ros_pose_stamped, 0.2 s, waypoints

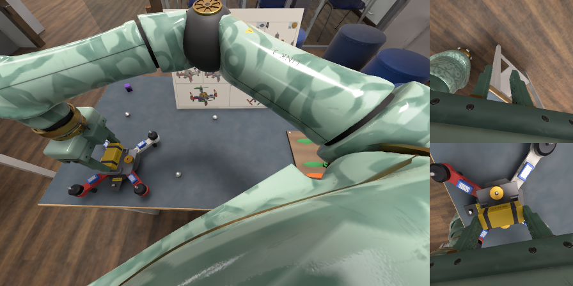R 427 136 90, 0 -1 -100, 89 -46 0, 69. L 438 519 121, 0 0 -100, 100 3 0, 31. Base. Head -29 60. Camera 150 -32 435, 44 -24 -87, -48 -88 0
right_pose: {position: {x: 0.4270, y: 0.1362, z: 0.0904}, orientation: {x: 0.855, y: 0.519, z: -0.002, w: 0.003}}
right_gripper: {position: 0.0691}
left_pose: {position: {x: 0.4376, y: 0.5192, z: 0.1209}, orientation: {x: 0.696, y: 0.718, z: 0.001, w: 0.001}}
left_gripper: {position: 0.0310}
base: {forward: 0.0000, left: 0.0000, turn_left: 0.000}
head: {pan: -0.498, tilt: 1.050}

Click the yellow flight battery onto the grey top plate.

right_pose: {position: {x: 0.4270, y: 0.1362, z: 0.0804}, orientation: {x: 0.854, y: 0.521, z: -0.002, w: -0.001}}
right_gripper: {position: 0.0575}
left_pose: {position: {x: 0.4374, y: 0.5195, z: 0.1208}, orientation: {x: 0.700, y: 0.714, z: -0.002, w: 0.002}}
base: {forward: 0.0000, left: 0.0001, turn_left: 0.000}
head: {pan: -0.496, tilt: 1.049}
